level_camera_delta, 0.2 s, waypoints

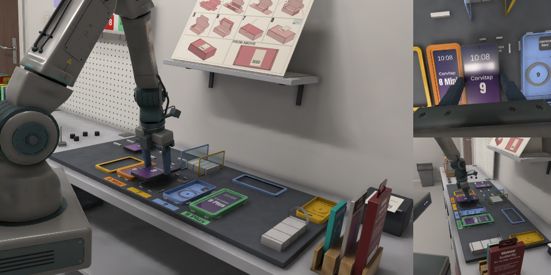R -109 397 1084, 13 98 17, 79 0 -61, 69. Base. Camera 1223, 2 26 96, 100 -9 0

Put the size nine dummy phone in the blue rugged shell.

R553500465500500500497 B500500500
